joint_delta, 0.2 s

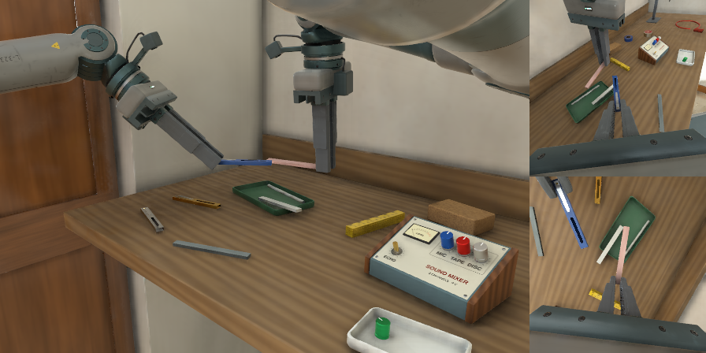R joints 75 46 -67 85 71 -100 -22, 704 -385 96, 8 -7 -99, 84 -54 11, 11. L joints 72 8 -70 69 -81 62 -46, 689 -190 109, -7 -74 -67, -100 9 0, 13. Torso joints 660. Camera -44 -266 292, 96 -2 -28, -2 -100 0

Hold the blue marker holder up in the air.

R500437489469442487688489 L500500500500500500500487
